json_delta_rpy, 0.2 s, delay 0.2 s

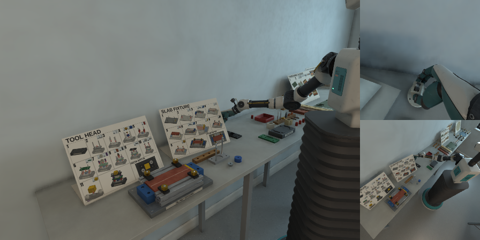R 537 -557 50, 47 42 -77, 67 -75 0, 28, tips 14 24 124, 24 67 125, 6 68 125, -10 43 56, -22 41 51. Base. Camera 587 1020 664, 14 -93 -35, -99 -13 -4

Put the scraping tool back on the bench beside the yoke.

{"arm": {"position": {"x": 0.5, "y": 0.3, "z": -0.3}, "grip": 0.14}}
